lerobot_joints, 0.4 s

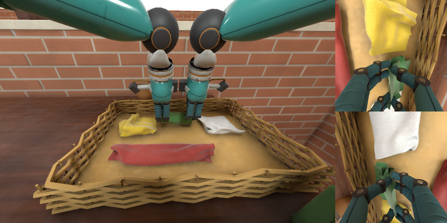R joints 90 42 -87 94 67 -68 -104, 536 -76 67, 33 1 -94, -94 -3 -33, 0, tips 0 -7 143, 12 7 145, -12 7 145. L joints 93 32 -89 88 68 -70 -96, 530 17 67, 33 1 -94, 94 3 33, 0, tips 0 7 143, 12 -9 145, -12 -9 145. Torso joints 479. Base. Head 0 29. Camera 199 0 261, 88 0 -48, 0 -100 0
{"right_j1.pos": 89.7, "right_j2.pos": 41.7, "right_j3.pos": -87.3, "right_j4.pos": 94.1, "right_j5.pos": 67.4, "right_j6.pos": -67.6, "right_j7.pos": -104.0, "right_grip.pos": 0, "right_thumb_x.pos": 0.0, "right_thumb_y.pos": -6.7, "right_thumb_z.pos": 142.9, "right_index_x.pos": 11.5, "right_index_y.pos": 6.7, "right_index_z.pos": 145.1, "right_middle_x.pos": -11.5, "right_middle_y.pos": 6.6, "right_middle_z.pos": 145.1, "left_j1.pos": 92.9, "left_j2.pos": 32.1, "left_j3.pos": -88.5, "left_j4.pos": 88.5, "left_j5.pos": 68.4, "left_j6.pos": -70.0, "left_j7.pos": -96.1, "left_grip.pos": 0, "left_thumb_x.pos": 0.0, "left_thumb_y.pos": 7.2, "left_thumb_z.pos": 142.7, "left_index_x.pos": 11.5, "left_index_y.pos": -8.6, "left_index_z.pos": 145.2, "left_middle_x.pos": -11.5, "left_middle_y.pos": -9.1, "left_middle_z.pos": 145.4, "t1.pos": 479.4, "forward.pos": 0.0, "left.pos": 0.0, "turn_left.pos": 0.0, "pan.pos": 0.0, "tilt.pos": 28.7}

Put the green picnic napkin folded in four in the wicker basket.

{"right_j1.pos": 87.3, "right_j2.pos": 41.2, "right_j3.pos": -88.1, "right_j4.pos": 95.3, "right_j5.pos": 67.3, "right_j6.pos": -67.4, "right_j7.pos": -102.9, "right_grip.pos": 0, "right_thumb_x.pos": 0.0, "right_thumb_y.pos": 0.4, "right_thumb_z.pos": 139.7, "right_index_x.pos": 11.5, "right_index_y.pos": -0.1, "right_index_z.pos": 142.1, "right_middle_x.pos": -11.5, "right_middle_y.pos": 1.0, "right_middle_z.pos": 142.2, "left_j1.pos": 90.5, "left_j2.pos": 31.4, "left_j3.pos": -89.3, "left_j4.pos": 89.6, "left_j5.pos": 68.4, "left_j6.pos": -69.8, "left_j7.pos": -94.9, "left_grip.pos": 0, "left_thumb_x.pos": 0.0, "left_thumb_y.pos": 0.7, "left_thumb_z.pos": 139.8, "left_index_x.pos": 11.5, "left_index_y.pos": -2.1, "left_index_z.pos": 142.5, "left_middle_x.pos": -11.5, "left_middle_y.pos": -2.6, "left_middle_z.pos": 142.7, "t1.pos": 479.4, "forward.pos": 0.0, "left.pos": -0.1, "turn_left.pos": 0.0, "pan.pos": 0.0, "tilt.pos": 28.7}
